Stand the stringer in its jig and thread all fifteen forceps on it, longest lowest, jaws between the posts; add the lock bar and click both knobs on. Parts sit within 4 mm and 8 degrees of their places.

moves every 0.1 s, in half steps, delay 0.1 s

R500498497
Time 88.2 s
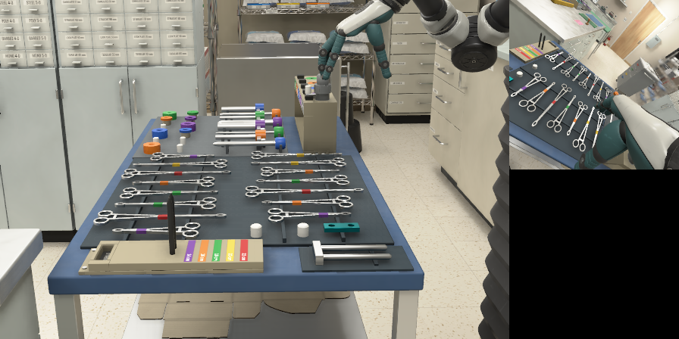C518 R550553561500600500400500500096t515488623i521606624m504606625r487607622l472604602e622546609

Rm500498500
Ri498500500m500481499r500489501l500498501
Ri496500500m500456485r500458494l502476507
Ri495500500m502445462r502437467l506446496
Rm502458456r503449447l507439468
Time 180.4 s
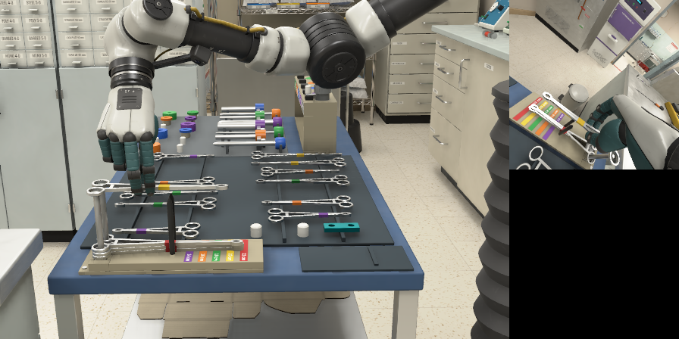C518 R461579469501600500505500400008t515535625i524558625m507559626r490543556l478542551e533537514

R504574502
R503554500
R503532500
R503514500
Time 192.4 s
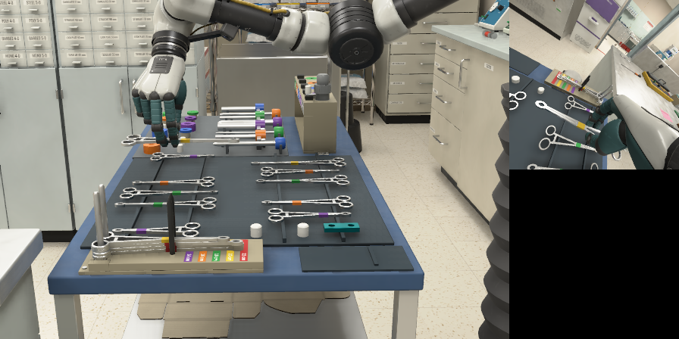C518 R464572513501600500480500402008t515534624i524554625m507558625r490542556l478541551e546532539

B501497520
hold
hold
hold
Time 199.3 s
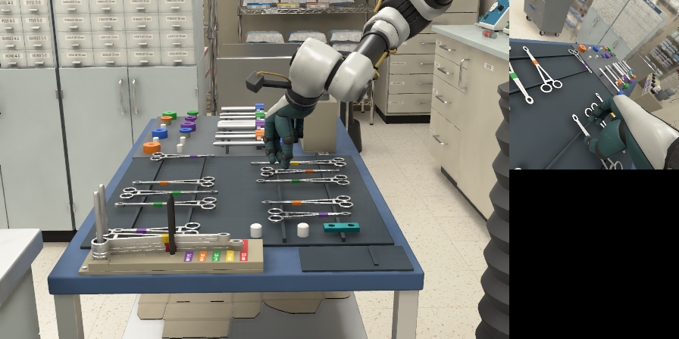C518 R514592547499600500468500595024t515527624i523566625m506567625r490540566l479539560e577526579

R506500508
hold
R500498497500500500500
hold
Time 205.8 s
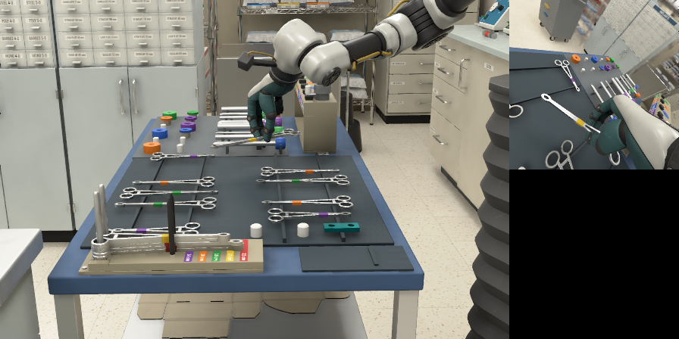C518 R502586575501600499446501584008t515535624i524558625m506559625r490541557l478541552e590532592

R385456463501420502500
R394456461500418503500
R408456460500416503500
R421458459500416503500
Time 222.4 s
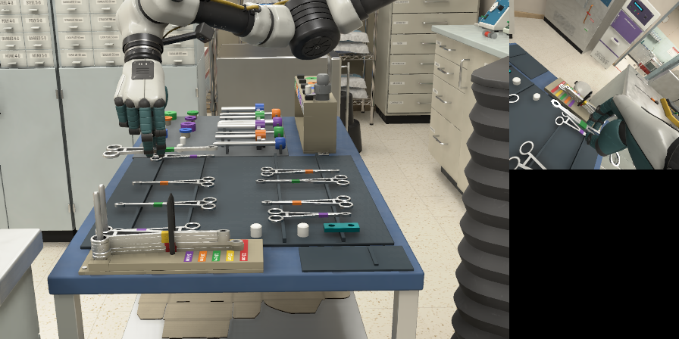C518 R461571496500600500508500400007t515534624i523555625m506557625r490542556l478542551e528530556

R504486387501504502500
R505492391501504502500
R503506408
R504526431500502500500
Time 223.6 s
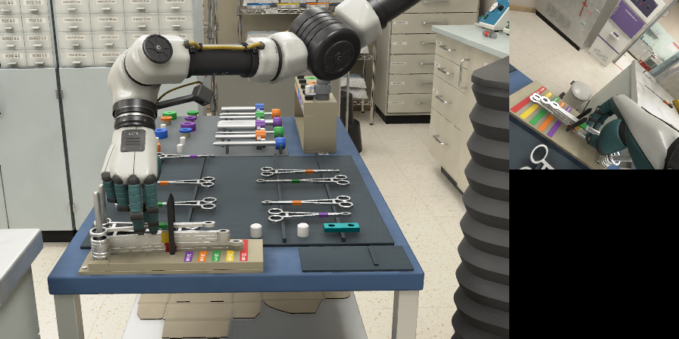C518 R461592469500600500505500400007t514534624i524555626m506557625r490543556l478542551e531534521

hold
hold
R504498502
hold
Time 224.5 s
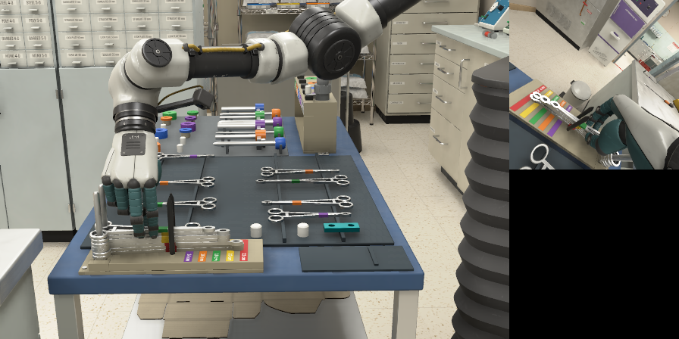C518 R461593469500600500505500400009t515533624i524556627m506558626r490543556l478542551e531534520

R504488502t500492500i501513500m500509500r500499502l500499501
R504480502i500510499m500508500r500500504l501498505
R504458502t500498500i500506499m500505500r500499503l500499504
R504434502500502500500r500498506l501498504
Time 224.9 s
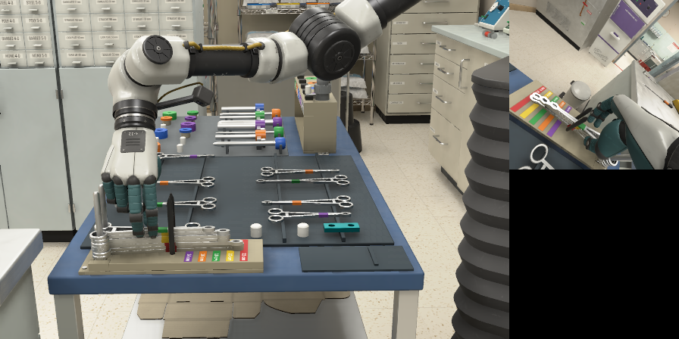C518 R461591469500600500505500400026t514526624i524566626m506566625r490542559l478540553e531534521

R506416510500510500500r500498505l500499504
R510416521500520500500l501499504
R517442538500536500500r500500502
R522468554500550500500m501500500r500500502l500500502
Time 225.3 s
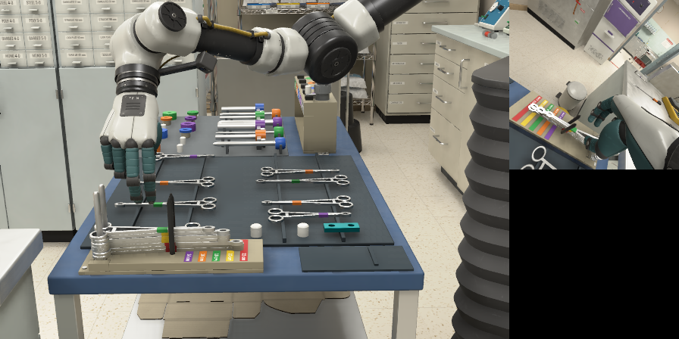C518 R462578471500600500497500400024t514527624i524567625m506566625r490540564l479539558e531537528

R528496568500562500500l500500501
R532508572500570500500
R532514572500572500500
R531516571500572500500
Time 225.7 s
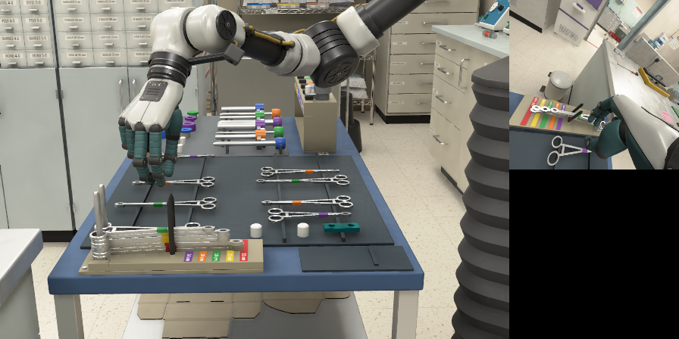C518 R467577483500600501458500409024t514527624i524567625m507566625r490540566l479539559e536543552

R530516569500570500500
R530516569499570498500
R528514568499570498500
R529516572500574500500
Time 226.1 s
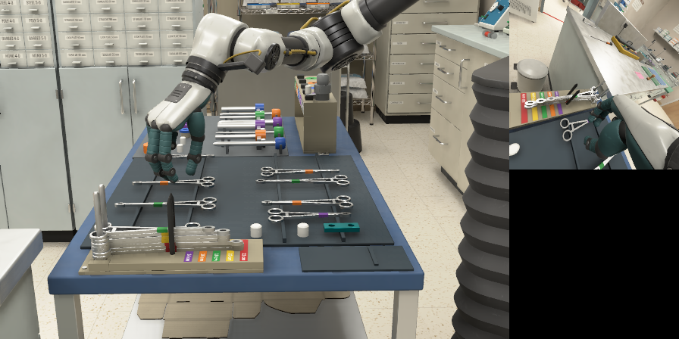C518 R472580496500600500423500436024t514527624i524567625m507566625r490540566l479539559e541540573

R532518575500578500500
R534520581500582500500
R534520587500586500500
R534520589500590500500
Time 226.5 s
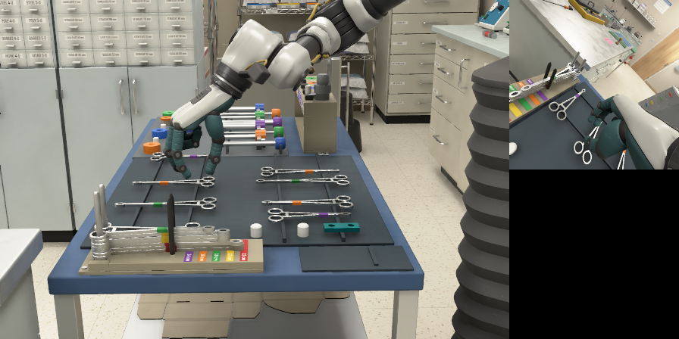C518 R477584511500600500402500480024t514527624i524567625m507566625r490540566l479539559e544533585

R536522592502594499500
R536522592502594499500
R538522594502594499500
R536522592502592499500
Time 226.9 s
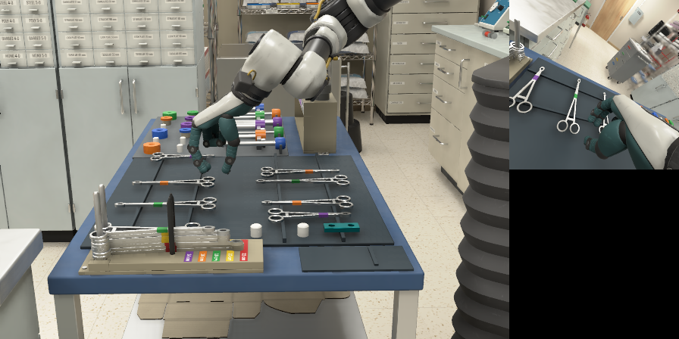C518 R484589528500600499408500538024t514527624i524567625m507566625r490540566l479539559e546531589

R533520582502584499500
R527516569502570499500
R517508545502548499500
R512504527502528499500
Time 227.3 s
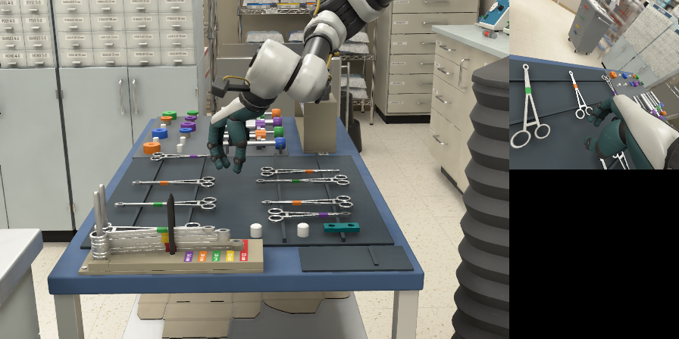C518 R489593542499600500437500578024t514527624i524567625m507566625r490540566l479539559e546528591

hold
hold
R502498499
hold
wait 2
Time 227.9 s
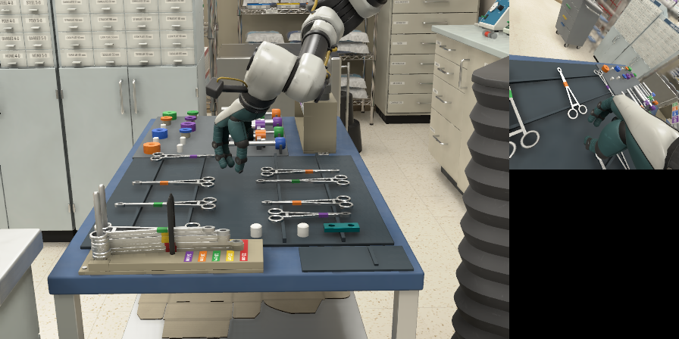C518 R490593545500600500444500583024t514527624i524567625m507566625r490540566l479539559e545525592

hold
R499498496
hold
hold
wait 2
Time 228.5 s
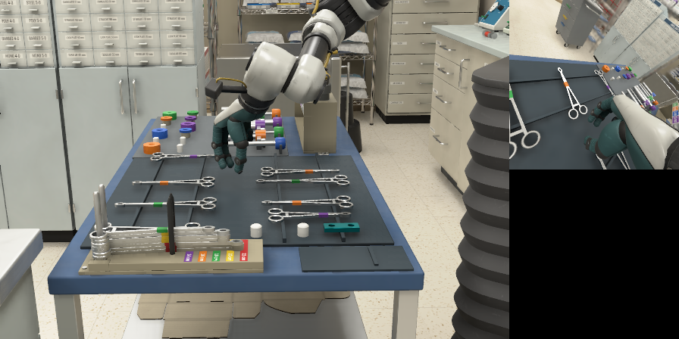C518 R490593545500600500444500583024t514527624i524567625m507566625r490540566l479539559e545527591

B502502497
B507509488
B515519474
B524529459
B532538447
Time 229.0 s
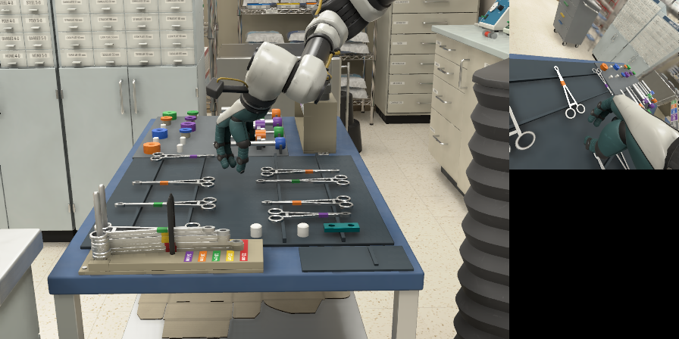C518 R492594547500600500446500584024t514527624i524567625m507566625r490540566l479539559e549527590

B538544437
B541548431
B544550427
B545552425
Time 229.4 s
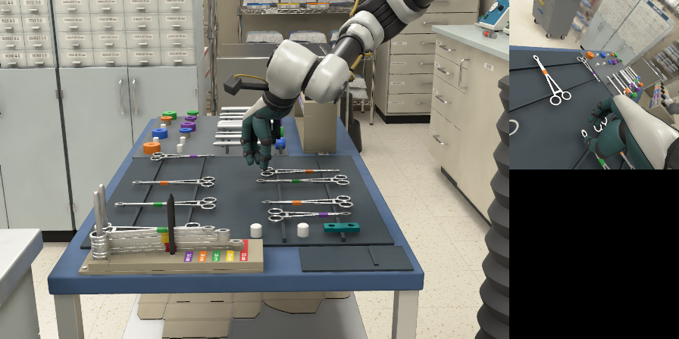C518 R504593547500600500461500592024t514527624i524567625m507566625r490540566l479539559e568528582

B544550428
B540547432
B535541440
B529534451
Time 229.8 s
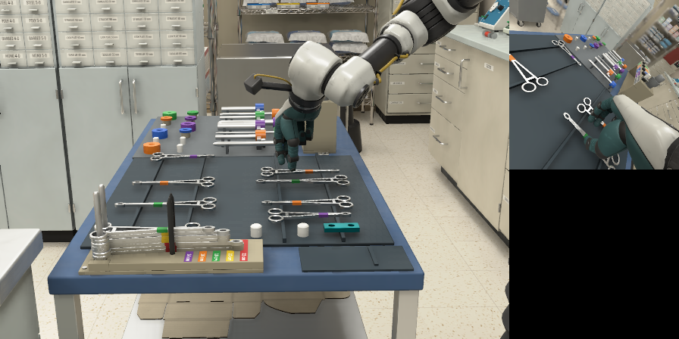C518 R517593548500600500479500598024t514527624i524567625m507566625r490540566l479539559e588527569

B521525465
B512515478
hold
hold
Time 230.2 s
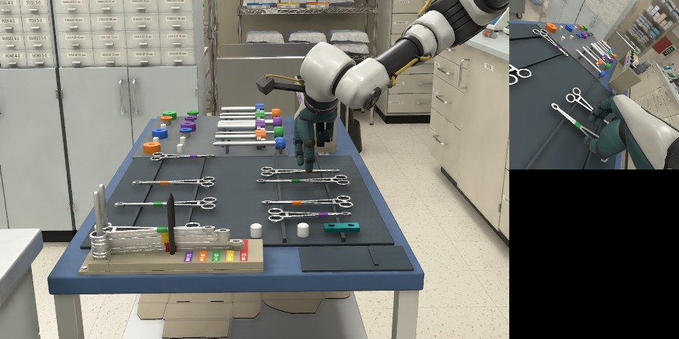C518 R526593546500600500492500600024t514527624i524567625m507566625r490540566l479539559e598527560

hold
hold
hold
hold
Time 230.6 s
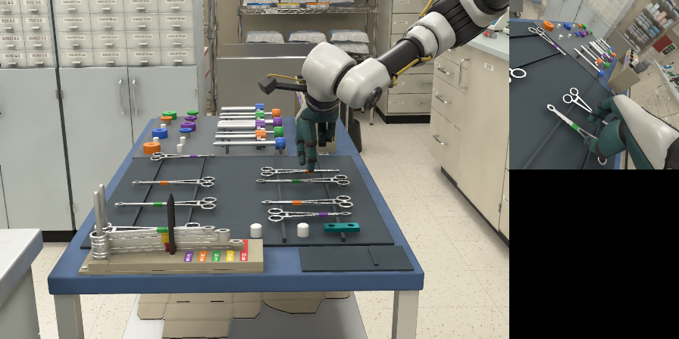C518 R526594548500600500492500600024t514527624i524567625m507566625r490540566l479539559e598527560

hold
hold
hold
hold
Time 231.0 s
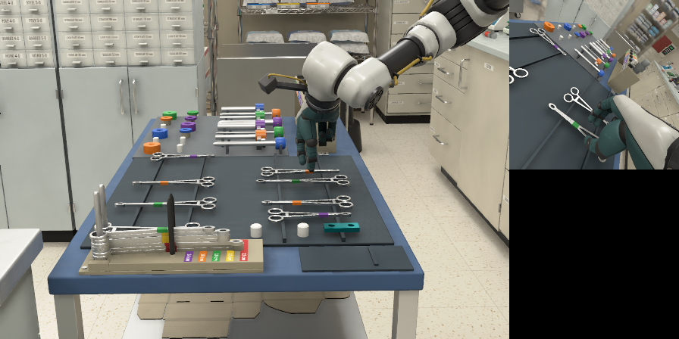C518 R526593547500600500492500600024t514527624i524567625m507566625r490540566l479539559e598527560

hold
hold
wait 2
R500502497
R499508498
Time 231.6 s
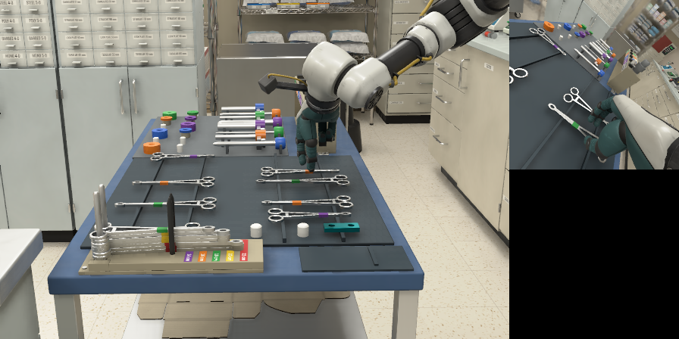C518 R526593547500600500492500600024t514527624i524567625m507566625r490540566l479539559e598527560

R497520500
R497530503
R498536501
R497532500
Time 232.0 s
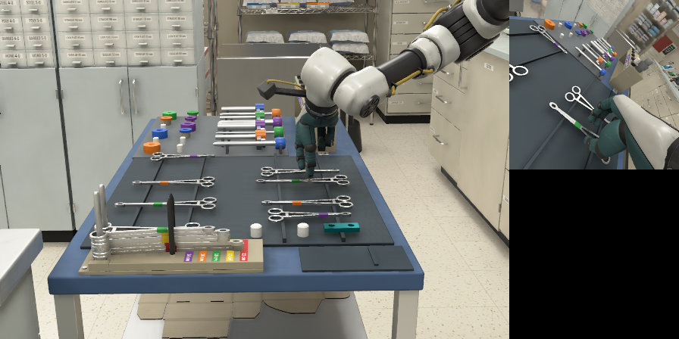C518 R526597547500600500492500600024t514527624i524567625m507566625r490540566l479539559e601535556

R499522498
R500510497
R500502497
hold
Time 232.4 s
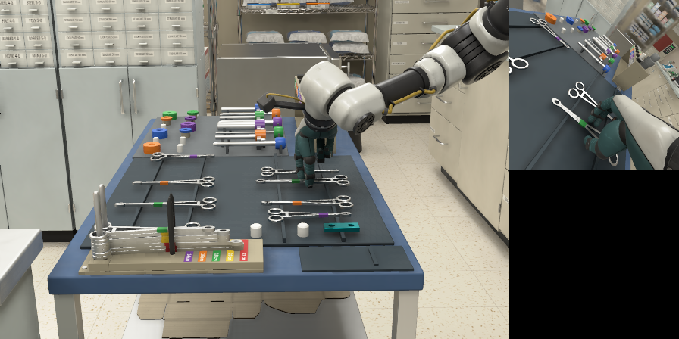C518 R526602548500600500492500600024t514527624i524567625m507566625r490540566l479539559e603542551

hold
hold
Rt501505500i500496500m500495500
hold
Ri500496500m500495500
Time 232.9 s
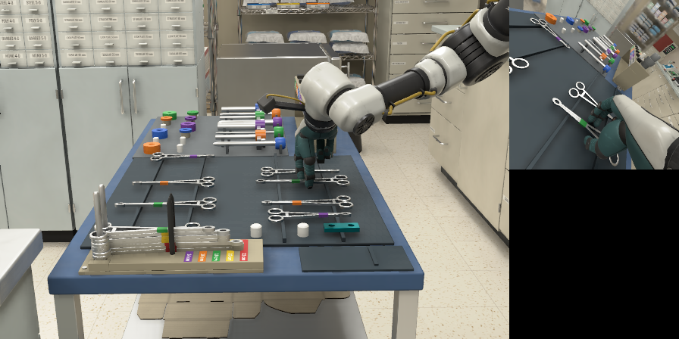C518 R526602548500600500492500600023t515528624i524566625m507566625r490540566l479539559e603543551

Rt500504500i500495500m500495500
Rt500504500m500495500
Rt500504500i500495500m500494500
Rt500499500i500495500m500499500
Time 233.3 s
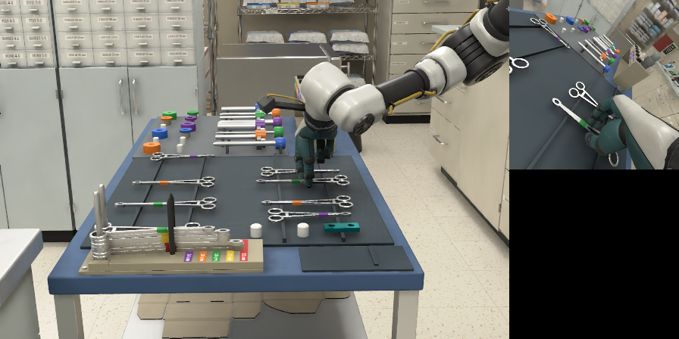C518 R526602548500600500492500600011t515533624i524560625m507559626r490540566l479539559e603543551

Ri500495500
Rt500504499i499499500m499497499
Rt501512497i499498499m499494498r500500499l500500499
Rt501518495i498496498m499492497r500500497l501500497
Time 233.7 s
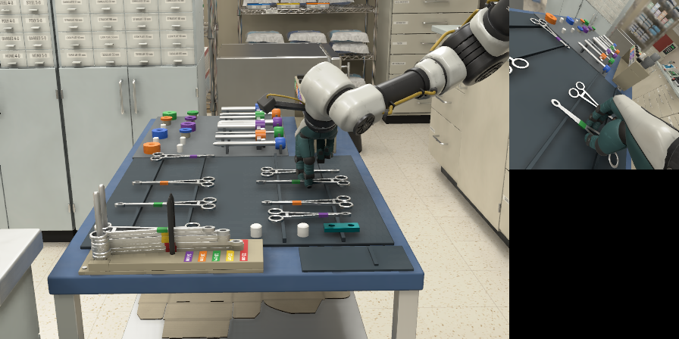C518 R526602548500600500492500600010t515532625i524556626m507558626r490540566l479539559e603543551

Rt501518494i499494497m500491496
R500496497i499493497r500500497l501501497
R500492497m499490495r500500497l501501497
R499482498500498500500
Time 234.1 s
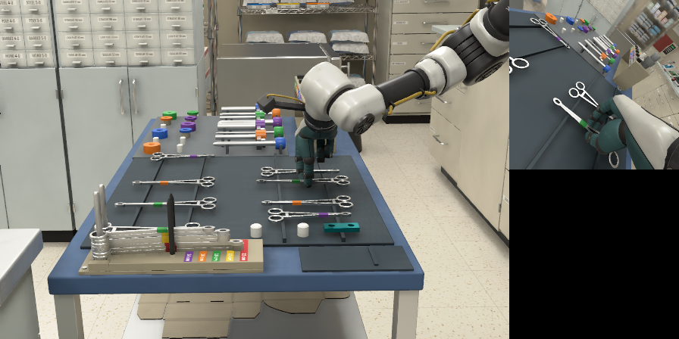C518 R526602548500600500492500600007t516535624i524557625m507557626r490540563l479539557e603543551

R493466501500494500500r500500497l500500498
R476454502500482500500
R453452506500466500500r500501497l500500498
R427456507500446500500
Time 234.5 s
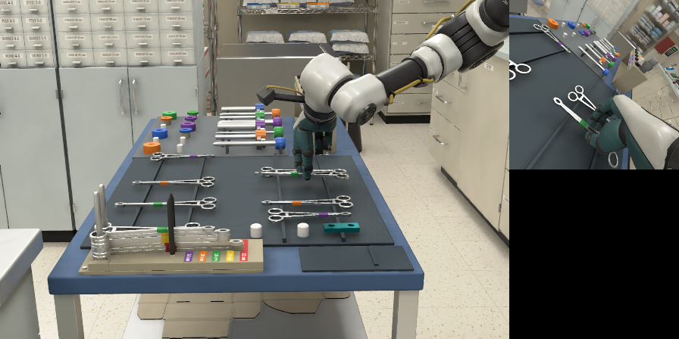C518 R524597548500600500488500599007t515535624i524557625m506557626r491540559l479540554e601536556

R403462506500428500500
R392468502500416500500r499501498l500501499
R390472496500410500500
R399472489500410500500
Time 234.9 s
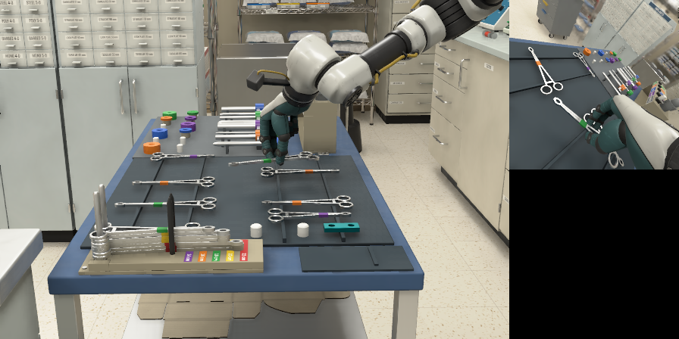C518 R508591549501600500449500586007t515535624i524557625m506557626r490541557l479540552e594523561

R409474482500412503500
R421474478500416503500r500501499l500501499
R434476475500420503500
R446476473498424501500
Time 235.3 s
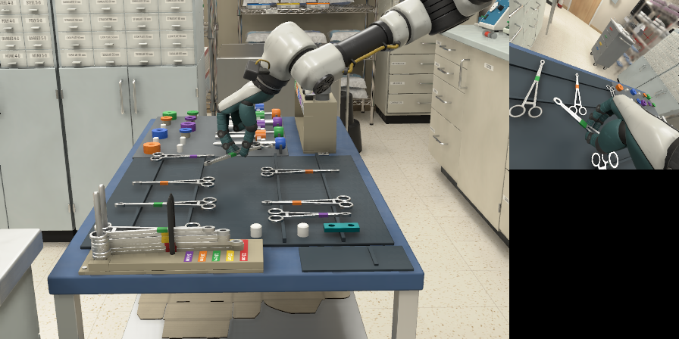C518 R491586547501600500411501545007t515535624i524557625m506557626r490542556l478541551e590521560

R457478474498426501500
R467478476498430501500
R476480478501434502500
R483480480501436502500
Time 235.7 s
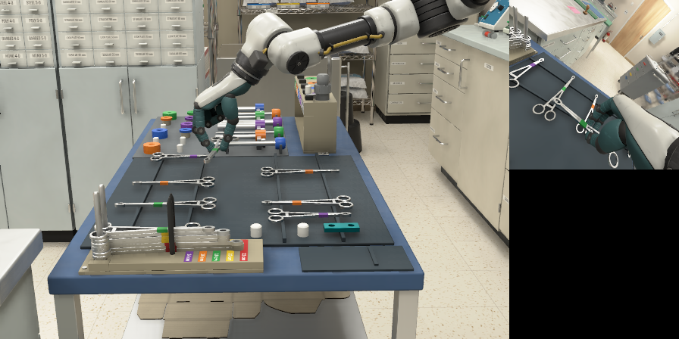C518 R482583543501600500400501499007t515535624i524557625m506557626r490543556l478542551e586523557

R489480481500436500500
R494478484498434501500t500516495
R498478486500432500500
R505478490500430500500
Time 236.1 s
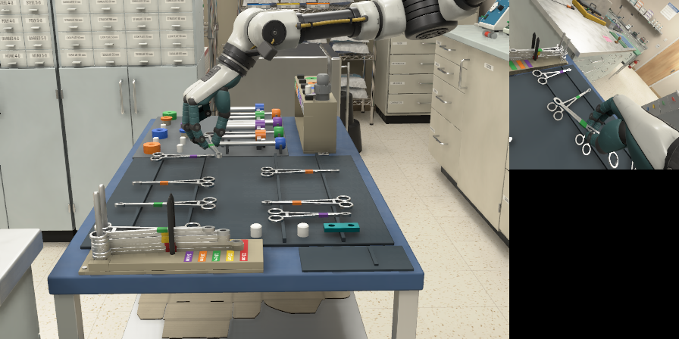C518 R479580540501600500407501464007t515535624i524557625m506557626r490543556l478542551e581523554

R510476494500426500500
R515474503500422500500
R521474509500418500500
R524476513500424500500
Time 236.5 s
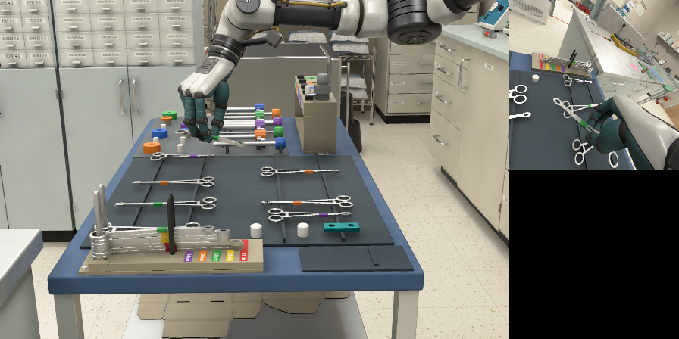C518 R480576539500600500436500423007t515535625i524557625m506557626r490543556l478542551e573525548

R524478516500432500500
R522484513500450500500
R516488507500468500500
hold
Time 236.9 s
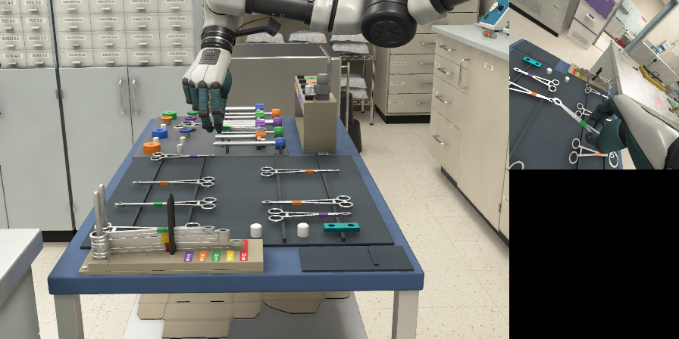C518 R483573542500600499475499403007t515535625i524557625m506557626r490543556l478542551e561522538

R508494501502494499500
hold
hold
hold
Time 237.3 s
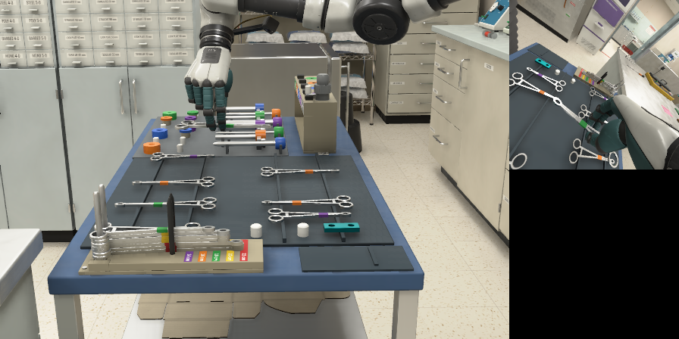C518 R484572543500600499482499402007t515535625i524557625m506557626r490543556l478542551e558521535

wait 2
R507494499
R510494499
R512494498
hold
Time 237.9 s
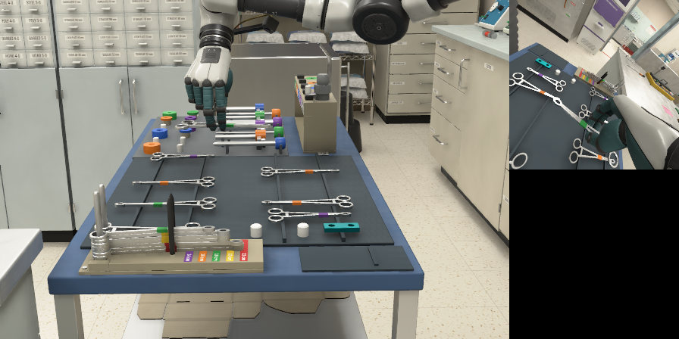C518 R484572543501600500482500402007t515535625i524557625m506557626r490543556l478542551e558521536

hold
hold
Rt499516494m500490495 B500500501
B500498510
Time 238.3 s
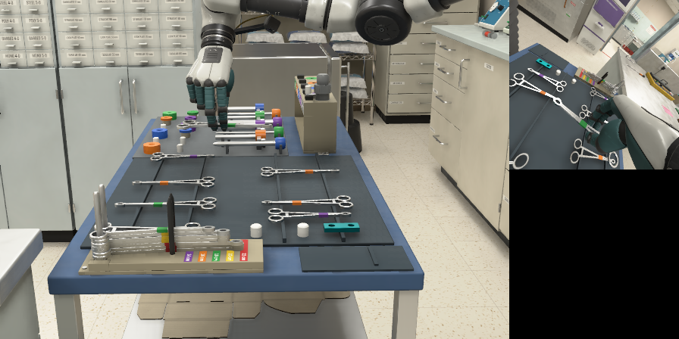C518 R485572543501600500482500402007t515535625i524557625m506557626r490543556l478542551e559522537

B499495527
B499491546
B499488559
B500486566
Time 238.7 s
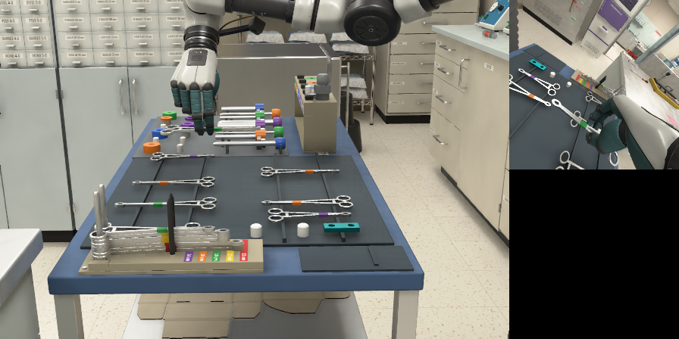C518 R479572534500600500488500401007t514535624i524556625m507557626r490543556l478542551e553521533

B500487564
B499489553
B499493537
B500497518
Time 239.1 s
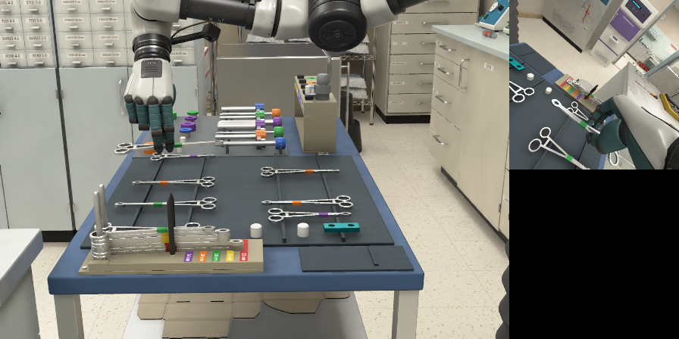C518 R462573507501600500507500400007t514535624i524556625m507557626r490543556l478542551e537522521

hold
hold
Rt501516495
hold
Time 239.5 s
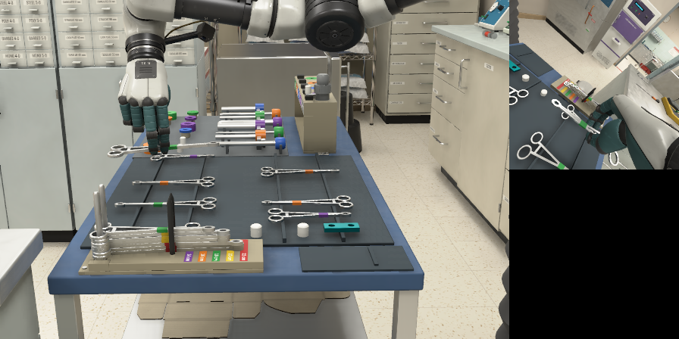C518 R462572504501600500509500400007t514535624i524556625m507557626r490543556l478542551e535522519

hold
hold
hold
hold
hold
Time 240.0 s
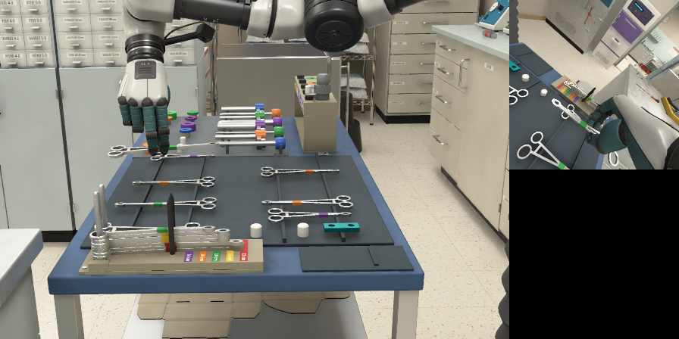C518 R462572504501600500509500400007t514535624i524556625m507557626r490543556l478542551e535521518

hold
R506494495
R507494486
R507492462
R507490437
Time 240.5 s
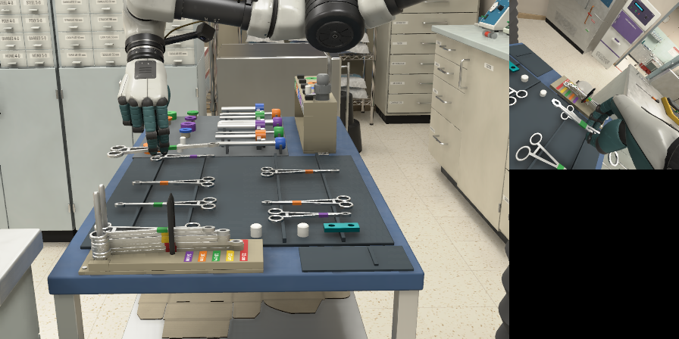C518 R462572503501600500509500400007t514535625i524556625m507557626r490543556l478542551e535522519

R506486411500502500500t502517494m499489495
R504484397
R504484390
R502488391498502501500
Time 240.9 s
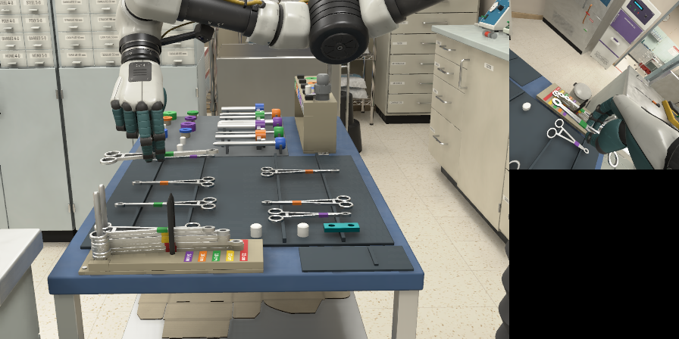C518 R462570487501600500508500400007t515535624i524556625m507557626r490543556l478542551e536526516

R504504405
R505524425500502500500
R504550455500502500500
R505570478
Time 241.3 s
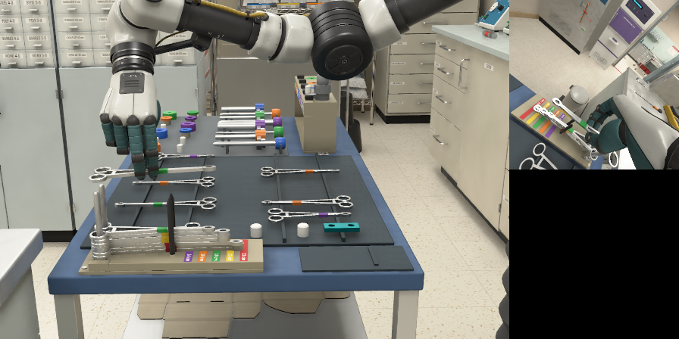C518 R462573470501600500507500400007t515535624i524556625m507557626r490543556l478542551e535531506

R503578495
R504574499
R504556502
R506538500
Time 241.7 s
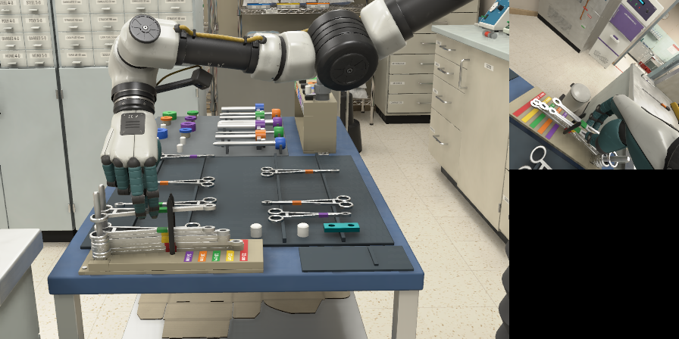C518 R462585469501600500506499400007t515535624i524556625m507557626r490543556l478542551e536534500

R506518500
R504506499
hold
hold
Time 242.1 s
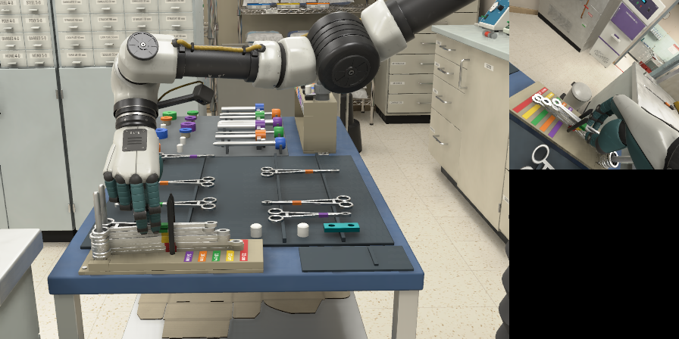C518 R462592469501600500507500400007t515535624i524556625m507557626r490543556l478542551e536535499

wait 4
R503494500i499495498
hold
hold
hold
